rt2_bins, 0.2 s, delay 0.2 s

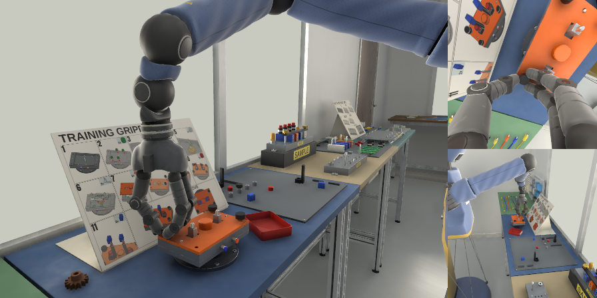R 625 257 78, -3 -1 -100, -93 -36 3, 9, tips 0 -17 176, 15 16 178, -15 14 178. Base. Camera 185 646 342, 59 -79 -19, -80 -60 -1

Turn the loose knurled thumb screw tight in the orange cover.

0 128 127 128 128 129 52 255 128 128 128 128 128 128 128 128 128 128 128 128
